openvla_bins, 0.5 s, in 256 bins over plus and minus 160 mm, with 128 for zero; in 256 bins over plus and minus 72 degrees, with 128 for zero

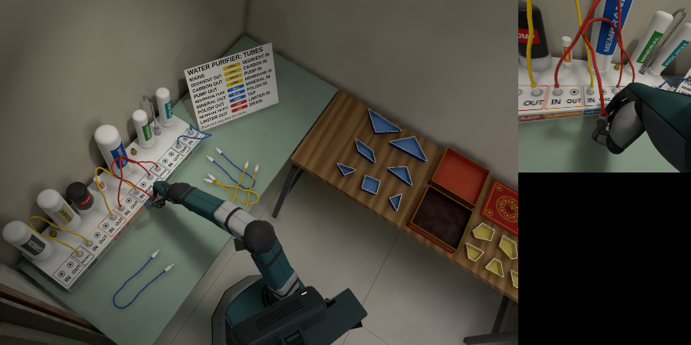R -403 113 1560, -39 62 68, -37 -78 50, 0, tips 20 33 107, 19 57 108, 5 34 92. Base. Camera 1580, 11 -45 -89

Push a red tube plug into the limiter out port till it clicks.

92 126 114 131 113 141 0 128 128 128 128 128 128 128 128 128 128 128 128
